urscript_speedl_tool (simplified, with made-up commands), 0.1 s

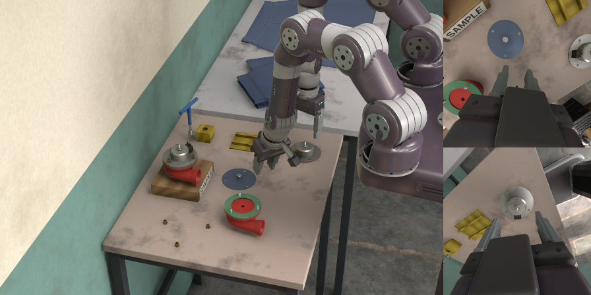R 217 1175 1700, 0 100 0, 78 -1 -62, 76. L 86 1187 1535, -16 94 30, 88 0 48, 36. Base. Camera 1269, -2 59 81, 100 3 0

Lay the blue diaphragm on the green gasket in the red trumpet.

right: speedl(in_tool([0.000, 0.000, 0.000, 0.00, 0.00, 0.00]), a=5)
right: rq_move(50)
left: speedl(in_tool([0.134, -0.108, 0.049, 0.00, 0.08, -0.04]), a=5)
left: rq_move(157)
set_base([0.000, 0.000, 0.00])
